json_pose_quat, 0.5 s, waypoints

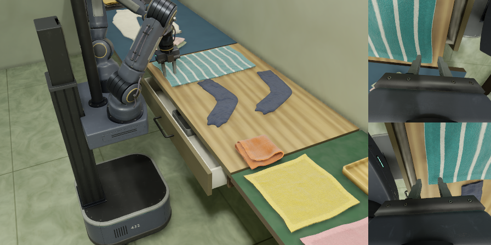R 337 11 203, 6 0 -100, 100 -1 6, 41. L 339 229 203, 6 0 -100, -100 0 -6, 41. Base. Camera -198 -1465 1032, 31 75 -59, 92 -40 -4
{"right": {"position": [0.337, 0.011, 0.203], "rotation": [0.020, 0.710, 0.703, 0.022], "gripper": 0.041}, "left": {"position": [0.339, 0.229, 0.203], "rotation": [0.021, -0.705, 0.708, -0.021], "gripper": 0.041}, "base": [0.000, 0.000, 0.000]}

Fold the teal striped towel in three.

{"right": {"position": [0.342, 0.011, 0.152], "rotation": [0.020, 0.710, 0.703, 0.021]}, "left": {"position": [0.343, 0.229, 0.152], "rotation": [0.021, -0.706, 0.708, -0.020]}}
